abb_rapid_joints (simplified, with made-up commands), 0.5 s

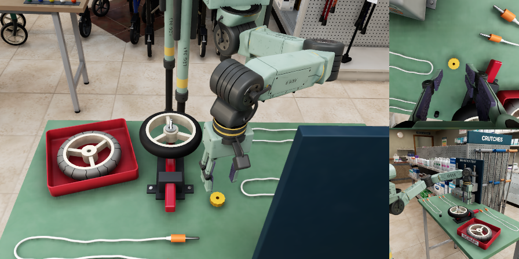R joints -18 106 78 80 75 104 -66, 739 -227 89, -1 0 -100, 0 -100 0, 49. Torso joints 568. Camera 1174 -445 670, -69 24 -68, 28 96 6
MoveAbsJ [-18.4,106.0,78.5,80.4,75.4,103.6,-65.5], v10, fine, tool0;
g_MoveTo 48.9;
Set_torso [568.4];

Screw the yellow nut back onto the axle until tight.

MoveAbsJ [-19.6,102.7,81.2,84.1,78.0,99.8,-66.6], v100, fine, tool0;
